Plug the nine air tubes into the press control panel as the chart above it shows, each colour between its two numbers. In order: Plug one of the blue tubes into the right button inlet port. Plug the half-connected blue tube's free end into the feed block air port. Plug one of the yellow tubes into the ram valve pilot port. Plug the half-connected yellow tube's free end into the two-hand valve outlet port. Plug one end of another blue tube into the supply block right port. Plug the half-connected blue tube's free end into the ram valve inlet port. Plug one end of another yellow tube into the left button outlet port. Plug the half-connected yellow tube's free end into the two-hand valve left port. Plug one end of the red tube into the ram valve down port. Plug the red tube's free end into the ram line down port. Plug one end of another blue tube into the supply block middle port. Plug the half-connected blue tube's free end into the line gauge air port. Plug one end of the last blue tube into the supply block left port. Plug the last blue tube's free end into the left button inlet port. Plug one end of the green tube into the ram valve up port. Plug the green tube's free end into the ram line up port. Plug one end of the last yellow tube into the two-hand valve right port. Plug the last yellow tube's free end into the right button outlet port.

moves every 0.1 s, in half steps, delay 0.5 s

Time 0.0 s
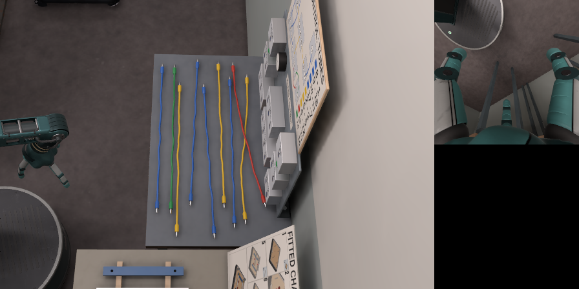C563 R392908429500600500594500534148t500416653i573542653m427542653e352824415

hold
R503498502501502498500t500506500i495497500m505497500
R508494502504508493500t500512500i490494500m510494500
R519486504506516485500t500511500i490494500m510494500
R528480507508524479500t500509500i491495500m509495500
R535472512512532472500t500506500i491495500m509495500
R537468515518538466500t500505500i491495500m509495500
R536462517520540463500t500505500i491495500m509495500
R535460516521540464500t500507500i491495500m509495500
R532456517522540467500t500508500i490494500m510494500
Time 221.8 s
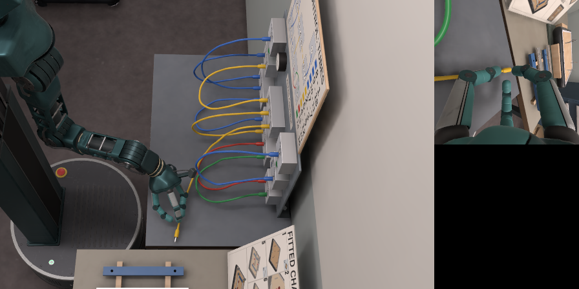C563 R496891386534563430436461434024t500479652i517510652m482510653e406863440

R501516494
hold
R500502500
hold
hold
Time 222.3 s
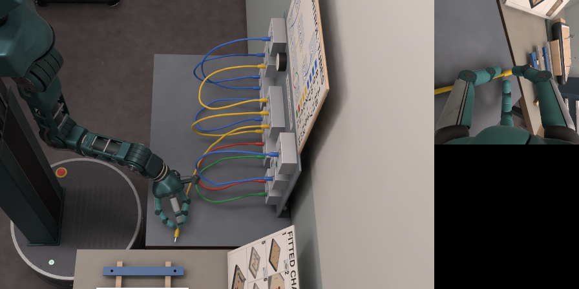C563 R498896383529559425431459441024t500479652i517510652m482510653e408863439

R499502502t500504500i496497500m505497500
R499504502
R499504502t500504501i495497500m505497500
R499504502t500504501i495497500m505497500
R499504502t500504501i495497500m505497500
R499504502t500505500i495497500m506497500
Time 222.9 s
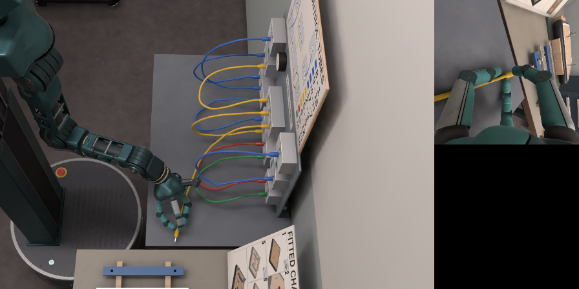C563 R498897382529559425430459441023t500480652i517510653m482510653e408863439

R499504502t500506500i495497500m506496499
R499504502t500506499i495497499m507496498
R499500502t500502499i495497499m508495498
R500496504499498502500i495497500
R507484516496492502500i495497500m504498498
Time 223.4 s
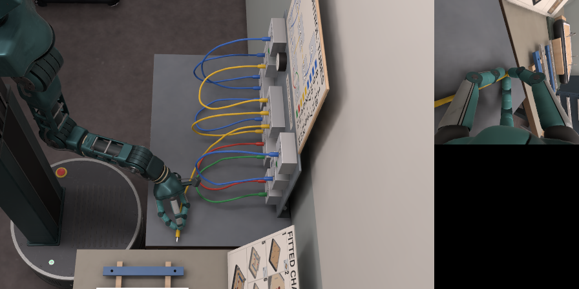C563 R498898383529559425430460441007t500488653i510506653m489506654e407863439

R518472532495486504500t500509496i492495495m512493493
R530462555492478505500t500521489i479488483m525485482
R540454573488470505500t500530481i469482470m536479468
R549452585490462501500t500532478i466480465m539477462
R555450588492456498500t500532476i465480462m540477459
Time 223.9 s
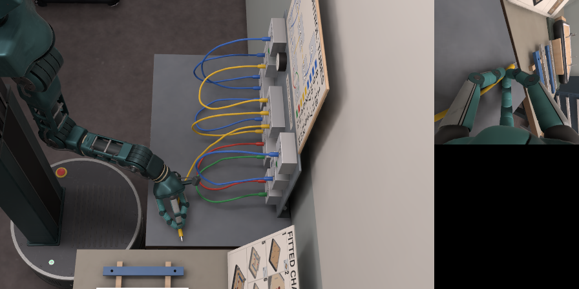C563 R498898384530559425431459441002t500488654i505503654m492505655e407863439

R559446584495452492500t500533475i464479461m541476457
R561440578497452489500
R564434564497452489500
R568430550495450492500
R574426528492452498500
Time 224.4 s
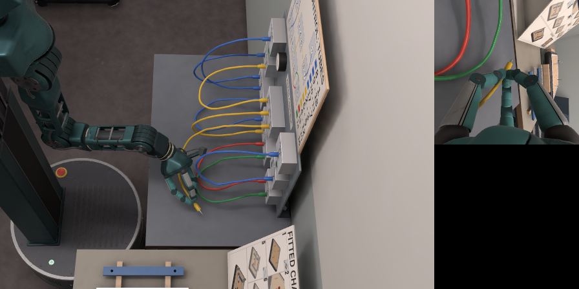C563 R508886402548554430450451428000t500492653i503502652m493504654e408863438

R578426507491454504500
R573432487492460509500
R564442475492468514500
R545460475493478512500
R527476481495488509500
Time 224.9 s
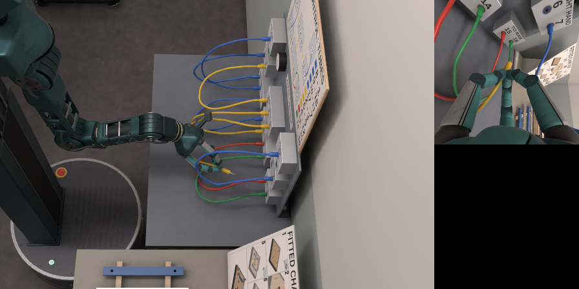C563 R527868420578546457483450415000t500492653i503502652m493504654e418863437

R512488491
R504496498
hold
hold
hold
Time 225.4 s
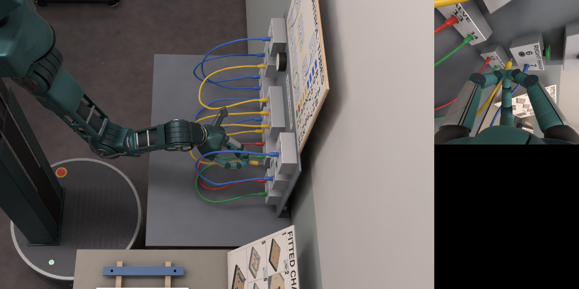C563 R544853417583551479514444419000t500492653i503502652m493504654e448854428

hold
R503496499
R508490498
R514486497
R517484494
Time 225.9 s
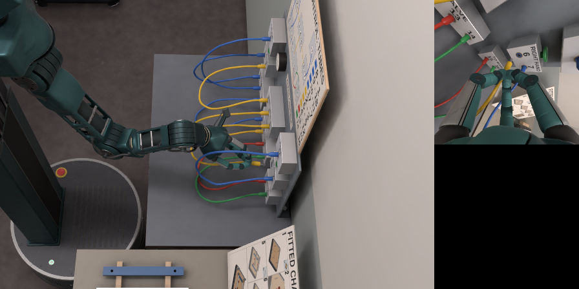C563 R544853416583551479514443419000t500492653i503502652m493504654e449854428

R517490494500498500500
R516498496499496497500
R515504495501492491500
R513508494501488487500
R516506496500488488500
R525504496500492493500
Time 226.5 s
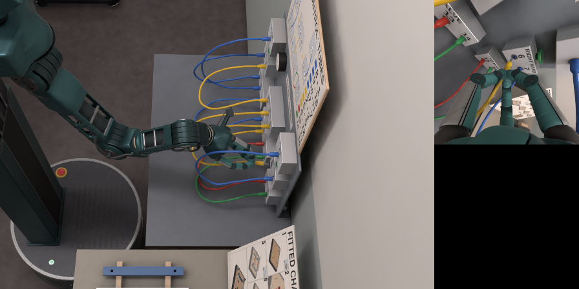C563 R547850415583551479514443419000t500492653i503502652m493504654e453851427

R532500501
R534498502t500532476m540477458
R534500502t500529480i468481468m537479465
R531502502t500525484i471483474m533481471
R530500501499500497500t500521487i475486479m529483477
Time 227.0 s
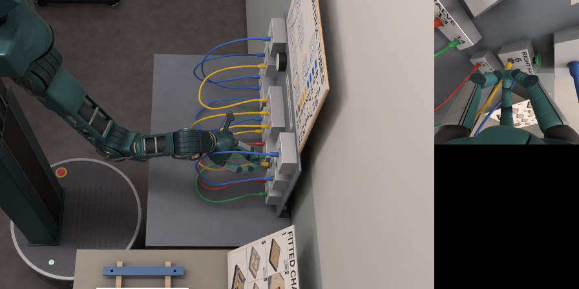C563 R550851414588545485516443420000t500492652i503502652m493504654e451852425

R528500500t500517490i480488484m525486482
R516500500t500513493i484491489m520489487
R502502501t500509496i489494493m514492492
R496504500t500508496i491495494m513492492
R491504499t500510495i489494493m515492491
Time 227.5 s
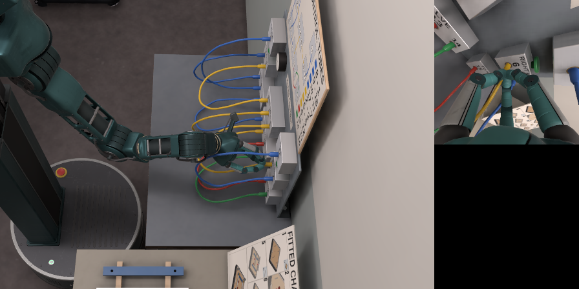C563 R554851414588545487517443420000t500492652i503502652m493504654e454850424

R493502500i488493492m516491490
R496502500t500511494i487492491m517490489
Rt500512494i486492491m518490489
Rt500513493i485491490m519489487
hold
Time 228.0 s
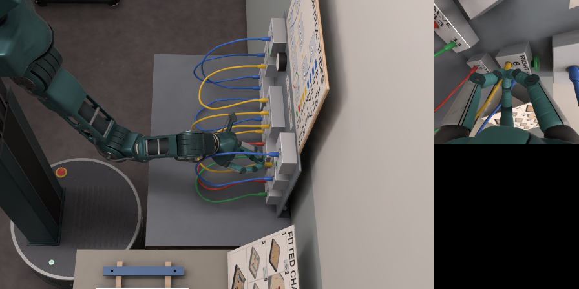C563 R552851414589544487517442420000t500491653i505503653m493504654e452852425

R500502500t500507495i492495493m512493491
Rt500494498i506503498m498501496
R500500500t500486500i515509500m488507498
R500500500t500485501i515509501m487508499
R499496502t500489501m486508501
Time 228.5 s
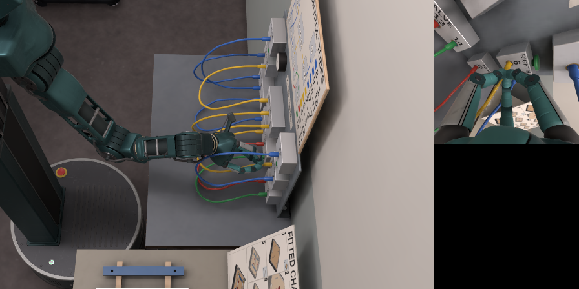C563 R552851414589544487516442420000t500492653i504502652m493504654e451852425

R496490502t500497500i505503501m494503501
R489476507m499501500
R481464517500502500500
R468458534
R453462549503502499500
